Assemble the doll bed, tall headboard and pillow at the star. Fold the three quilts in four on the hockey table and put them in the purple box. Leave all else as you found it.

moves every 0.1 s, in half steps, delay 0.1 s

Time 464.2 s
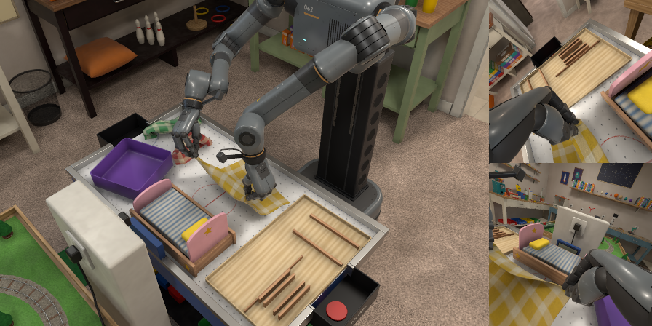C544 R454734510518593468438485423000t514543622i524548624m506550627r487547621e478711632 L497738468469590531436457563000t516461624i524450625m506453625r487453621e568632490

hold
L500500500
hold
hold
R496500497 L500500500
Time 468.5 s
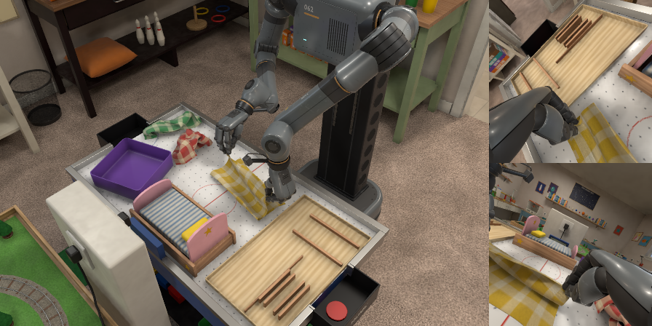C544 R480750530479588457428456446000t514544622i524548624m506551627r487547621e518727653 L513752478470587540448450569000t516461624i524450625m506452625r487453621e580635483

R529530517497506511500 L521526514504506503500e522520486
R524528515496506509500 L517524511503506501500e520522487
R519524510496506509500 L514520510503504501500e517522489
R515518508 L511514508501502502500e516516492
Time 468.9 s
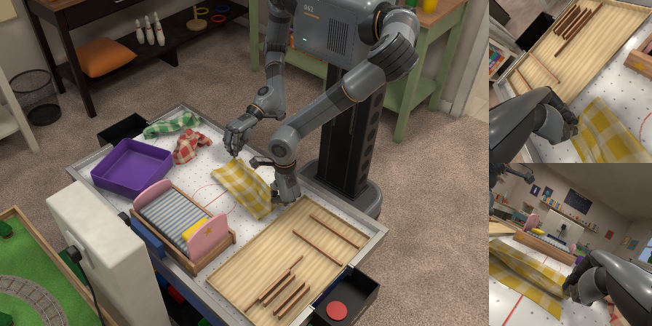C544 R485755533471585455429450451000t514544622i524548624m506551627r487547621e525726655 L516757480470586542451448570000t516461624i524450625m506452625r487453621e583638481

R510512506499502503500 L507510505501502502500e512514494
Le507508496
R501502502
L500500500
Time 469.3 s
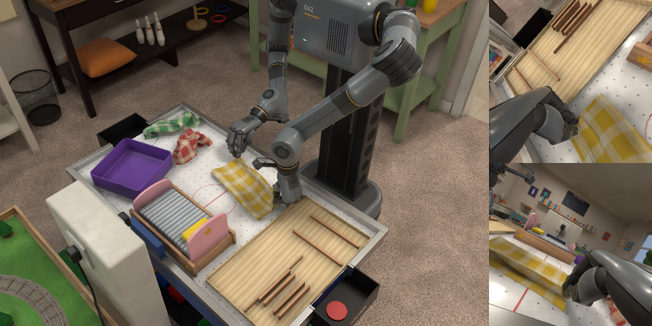C544 R487758534469584455429448452000t514544622i524548624m506551627r487547621e527726656 L518759481470585543452447570000t516461624i524450625m506452625r487453621e585641479

hold
R500500500
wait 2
R503500501499500503500 L502502499
R503502501499502507500 L503502501503502501500
R504506503500504509500 L504504500504502503500
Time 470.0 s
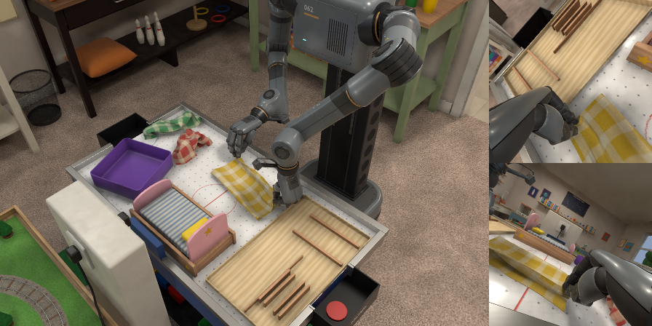C544 R487758534467583455430446453000t514544622i524548624m506551627r487547621e527726656 L518759481470585544453447570000t516461624i524450625m506452625r487453621e586641479

R506508503498504510500 L506504499504500503500
R506506503500502509500 L506504499504500503500
R504504503499502507500 L502504499504500503500
L500502500503500501500
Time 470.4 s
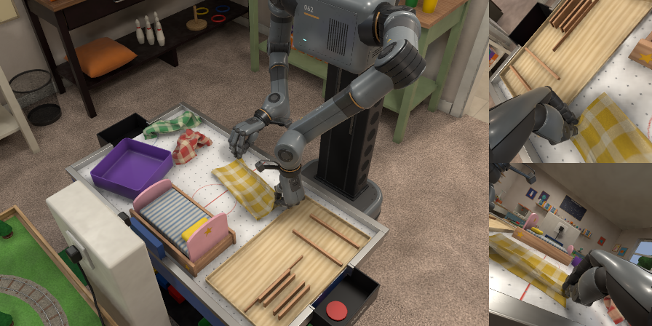C544 R488759534461581455433442454000t514544622i524548624m506551627r487547621e528727656 L519760481469583546454444569000t516461624i524450625m506452625r487453621e587642479

hold
R500500500
hold
Lt504476490i499515493m500507496
Rt504511495i500495497m500498497r500505501 Lt503484494i499508497m500501498r500495501
Rt503495500i501508501m500508499r499510500 Lt502500498i501494500m500489500r499491500
Rt502484501i502517500m500512499r498521502 Lt501511500i501486501m500483500r498479502
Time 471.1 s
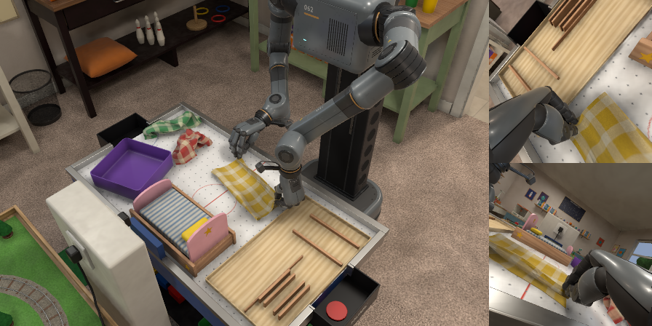C544 R488759534460580455433441455000t514544622i524550624m506552626r487550621e528727656 L519760481469583547454444569000t516461623i524449625m506451625r487450621e587642478

Rt502482502m500514499r499515500 Lt501514500i501484500m500485500r499485500
Ri501512500m500510499r499510499 Lt500513501i501485499m500486500r499488500
Lt500506501i501494499m500485501r499492499
Li500499500m500484502r499493500
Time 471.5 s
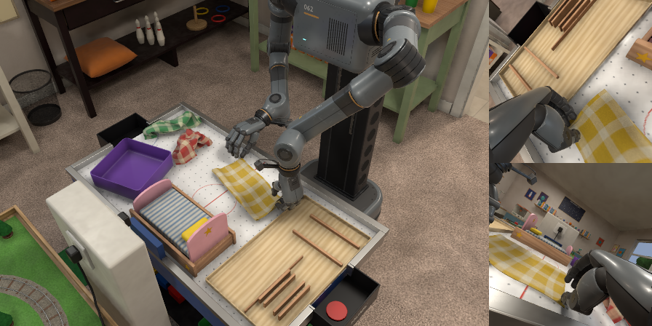C544 R488759535460580455433441455020t516528623i525565624m506565625r486566621e528727656 L518759482469583547454444569018t517472623i525434625m506442622r486438621e587642479

L509508491i500502500m500483503r499493500
Lt500499500m500483504r499493501
Lm500483504r499493501
Lm500482504
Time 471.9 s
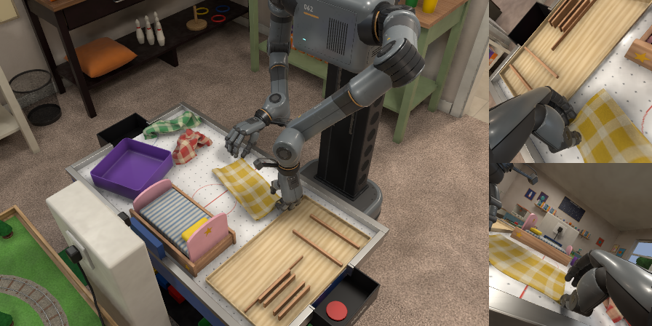C544 R487759535460580455433441455024t516526624i525567625m506567624r486567621e528727656 L517759483469583546454444569022t517474624i525433625m506438622r486434620e587642479

Lm500482504
Lm500482504r499494502
Lm500481504
R502502495
R503502492 Lm500481503
hold
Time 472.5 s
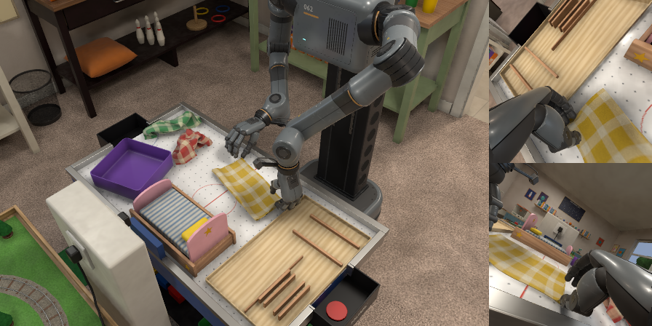C544 R488759535460580455433441455024t516526624i525567625m506567624r486567621e528727656 L517758483469583546454444569023t517474624i525433625m506435624r486432621e587641479

hold
R499500498
Lm500481503
R501498497 L515510485m500480503
R504490498 L518506482m500480502
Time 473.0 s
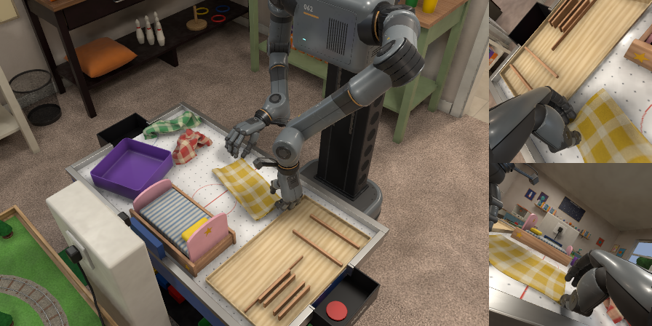C544 R488759535460580455433441455024t516526624i525567625m506567624r486567621e528727656 L517758483468583546454444569023t517474624i525433625m506435624r486432621e587641479

R507480501502500499500 L521498480
R510472502 L526490477r500497501
R507466501506494499500 L529480478499504498500r500502500
R504462498510484497500 L527470482494512497500r500504499
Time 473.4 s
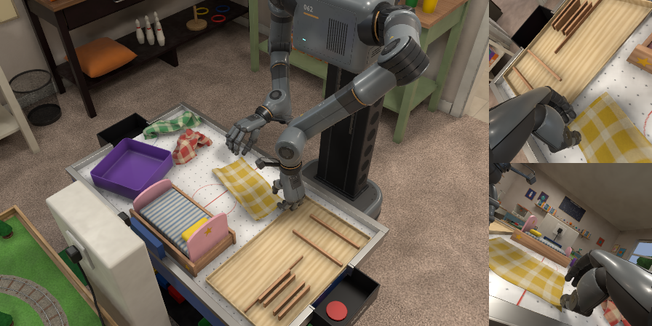C544 R489755535461580455432442455024t516526624i525567625m506567624r486567621e529726657 L520756480469583546453444569027t517474624i525433625m506427625r485428622e590640478

R499460498511476494500 L524462485487518496500m500498501r500504499e535482498
R496460502512472494500 L521458489484522495500m500513499e539484498
R496462500513470495500 L523458488484522495500m500516498e536484499
R496464497513470495500 L523458488484522495500m500513498e538486500
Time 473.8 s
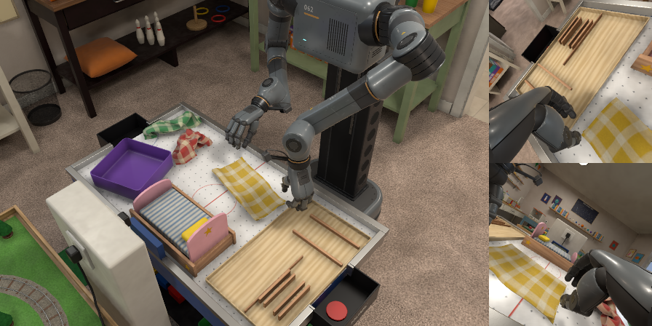C544 R489746535472586457441449437024t516526624i525567625m506567624r486567621e520724661 L527747476478588541462453580029t517474624i525433625m506423626r486432621e599635478

R495468496515472494500 L526460489483520493500e538488500
R495470494515470494500 L527460491483520493500
R494474492515470494500 L529460494483522493500
R494478492514470493500 L531462495483522493500e545492504
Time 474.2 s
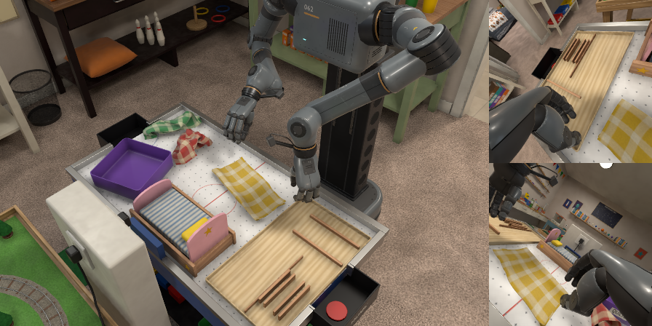C544 R489740534482590461453458423024t516526624i525567625m506567624r486567621e507719661 L532740474487593534472464589024t517474624i525433625m506432625r486432621e605632478

R494482492512472494500 L529464496484520495500e547500503
R494486492512478496500 L525470496487516496500
R494490492509482495500 L517476498489512497500
R495496494507486496500 L513484500494510497500
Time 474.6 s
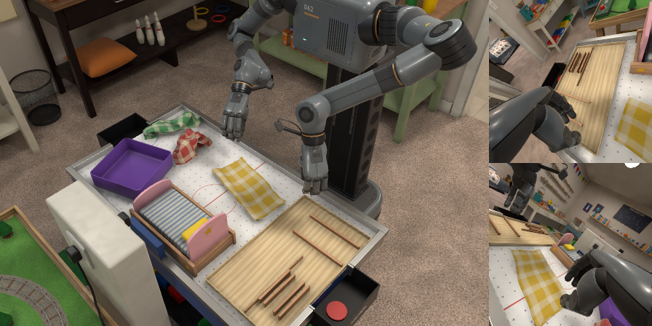C544 R487736533494595469470468410024t516526624i525567625m506567624r486567621e487710658 L538731472496597523485477596024t517474624i525433625m506433625r486432621e615630480

R496498497504492498500 L509490500496506497500
hold
hold
R500500500
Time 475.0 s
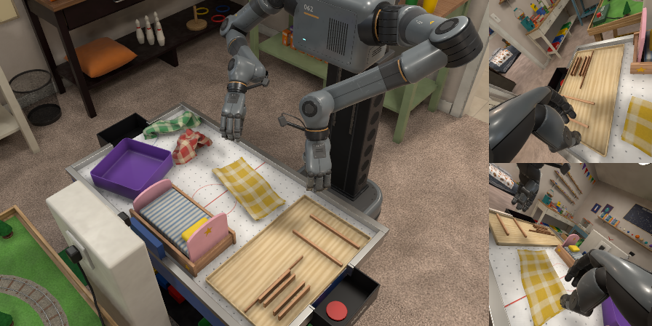C544 R487736532497596471474471408024t516526624i525567625m506567624r486567621e485708658 L540730472498598520488480597024t517474624i525433625m506433625r486432621e616630480

hold
hold
hold
R499500503
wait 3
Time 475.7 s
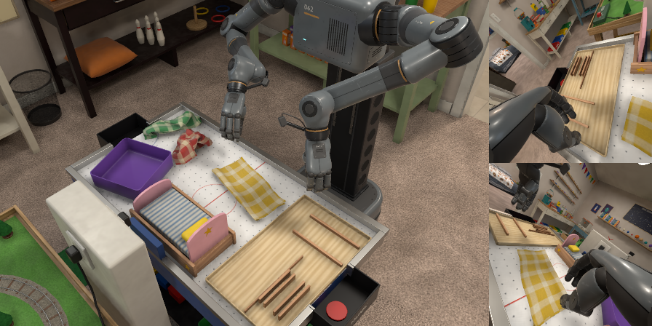C544 R487736532497595470474471408024t516526624i525567625m506567624r486567621e485708658 L540730472498598520488480597024t517474624i525433625m506433625r486432621e616630480

B504500500
B517500500
B532500500
B543500501
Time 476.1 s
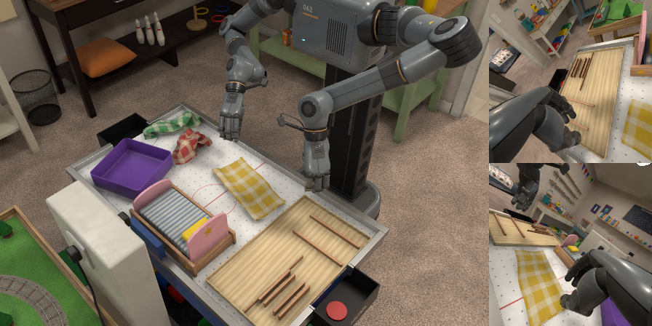C544 R484735530496595470474470408024t516526624i525567625m506567624r486567621e483708656 L538729470497598520488480597024t517474624i525433625m506433625r486432621e614630478

B545500501
B539500501
B524500500
hold
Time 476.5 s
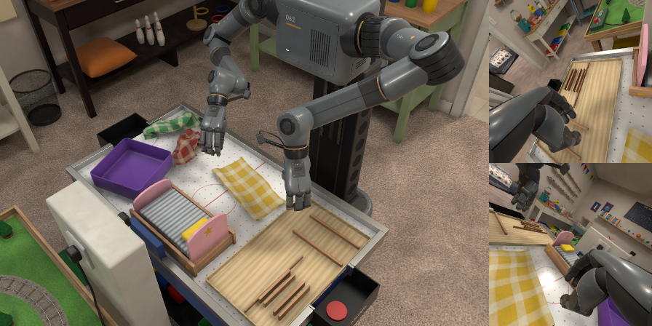C544 R471736515497596471474471408024t516526624i525567625m506567624r486567621e470708643 L524730455498598521488479597024t517474624i525433625m506433625r486432621e602630465

hold
L505496506
hold
hold
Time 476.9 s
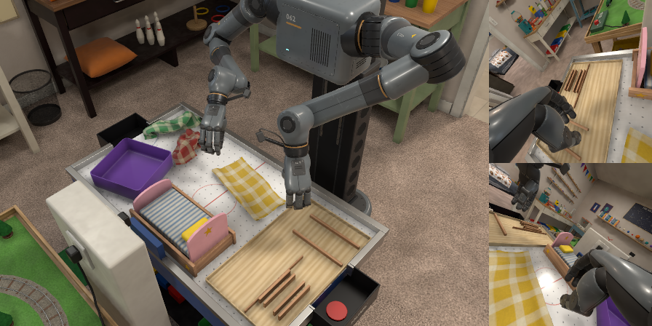C544 R471735516496595470474470408024t516526624i525567625m506567624r486567621e469707642 L525729456498598520488480597024t517474624i525433625m506433625r486432621e601630464

hold
hold
hold
R508500498501496502500t500495500i500505500m500505500r500505500
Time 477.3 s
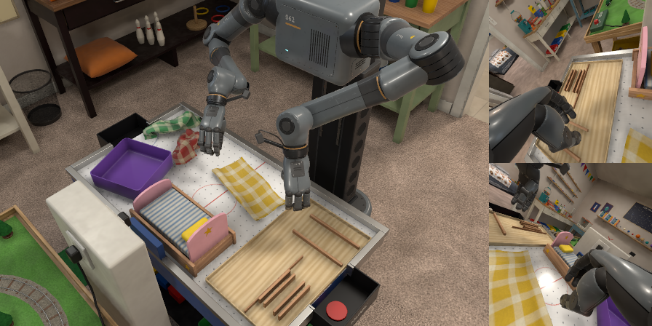C544 R471736516497595470474471408024t516526624i525567625m506567624r486567621e469708642 L525730456498598520488480597024t517474624i525433625m506433625r486432621e601630464

R514502493503490501500t500490500i501510500m500511500r499510500
R524500490505484502500t500485500i501515500m500515500r499515500
R532500488507480501500t500483500i502517500m500516500r498517500
R539502484508474503500t501485500i501514500m500515500r499515500
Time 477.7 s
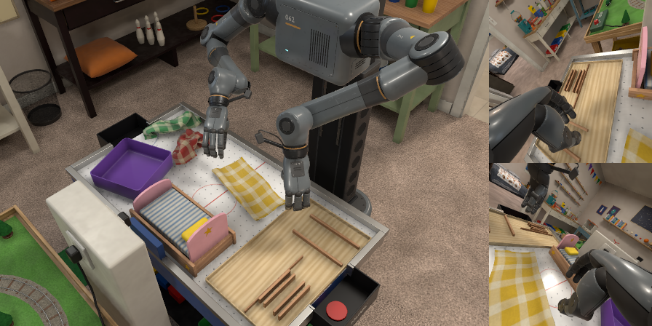C544 R475736514498596473482473405048t516515624i526579625m506579625r485579621e467707640 L524730456498598520488480597024t517474624i525433625m506433625r486432621e601630464

R544506481511470503500i501509500r499509500
R543508482511468503500t500495500m500505500
R541510483510468502500
R537512485510468502500
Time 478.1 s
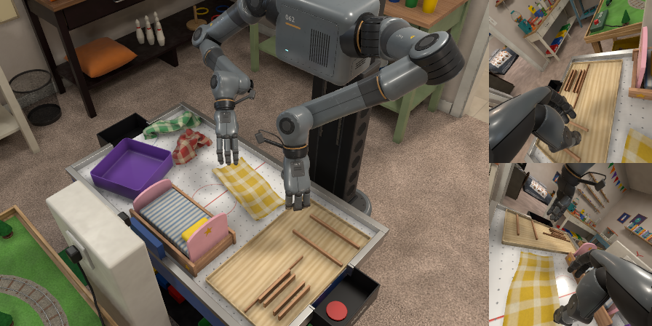C544 R484737511500598480504480402072t517503624i528591625m506591625r483591621e460704632 L524730456498598520488480597024t517474624i525433625m506433625r486432621e601630464

R536514486511468503500
R533516485511468503500
R528516485511468503500
R525518487511468503500
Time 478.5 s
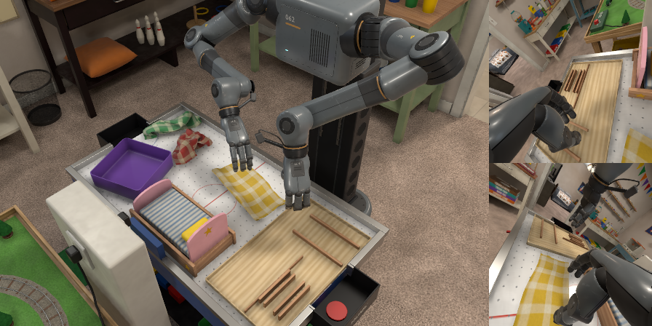C544 R492741508501599489528489405072t517502624i528591625m506591625r483591621e454700623 L524730456498598520488480597024t517474624i525433625m506433625r486432621e601630464

R521520489510468502500
R519522488510468502500
R515526490509470504500
R511534492508478503500
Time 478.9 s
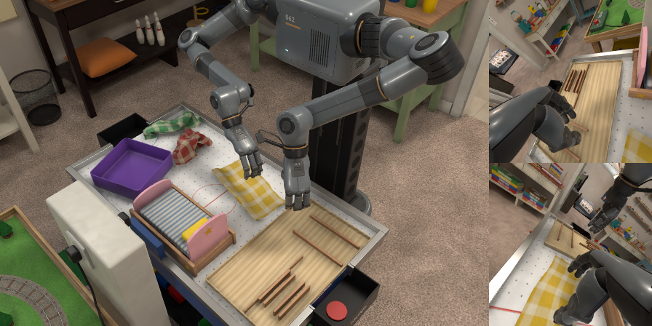C544 R496746506501600497550497414072t517502624i528591625m506591625r483591621e450696612 L524730456498598520488480597024t517474624i525433625m506433625r486432621e600630464

R510540493505486502500
R506540495
R503538496500498500500
R502530499
